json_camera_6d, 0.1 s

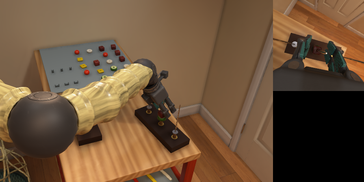R 109 63 1099, 38 54 75, 55 52 -65, 52. Base. Camera 803, 5 -81 -59
{"arm": {"position": [0.109, 0.063, 1.099], "rotation": [0.743, -0.661, 0.105, 0.552, 0.516, -0.655], "gripper": 0.052}, "base": [0.000, 0.000, 0.000]}

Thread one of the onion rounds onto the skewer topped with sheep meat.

{"arm": {"position": [0.103, 0.030, 1.073], "rotation": [0.743, -0.661, 0.104, 0.552, 0.517, -0.655], "gripper": 0.052}, "base": [0.000, 0.000, 0.000]}
